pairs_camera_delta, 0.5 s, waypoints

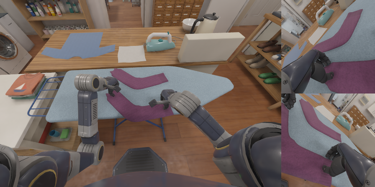R 127 57 579, 0 56 83, -5 -82 56, 29, tips 15 25 124, 21 69 125, 4 69 126, -12 70 122, -28 72 109. L -153 -10 626, 0 57 82, -27 80 -55, 30, tips 15 -24 124, 21 -69 126, 4 -70 125, -12 -70 122, -28 -72 109. Base. Camera 770, 0 -56 -83

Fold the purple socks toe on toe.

R: position x=+0 y=+1 z=+1 rotation rx=+0.3 ry=-0.2 rz=-0.1 grip=-10 thumb thumb_x=+0 thumb_y=+4 thumb_z=+0 index index_x=+0 index_y=-6 index_z=+0 middle middle_x=+0 middle_y=-6 middle_z=+0 ring ring_x=+0 ring_y=-5 ring_z=+0 little little_x=+0 little_y=-5 little_z=+0 | L: position x=+0 y=+0 z=+1 rotation rx=+0.2 ry=-0.1 rz=-0.1 grip=-11 thumb thumb_x=+0 thumb_y=-5 thumb_z=+0 index index_x=+0 index_y=+6 index_z=+0 middle middle_x=+0 middle_y=+5 middle_z=+0 ring ring_x=+0 ring_y=+5 ring_z=+0 little little_x=+0 little_y=+5 little_z=+0 | base forward=+0 left=-1 turn_left=+0.0
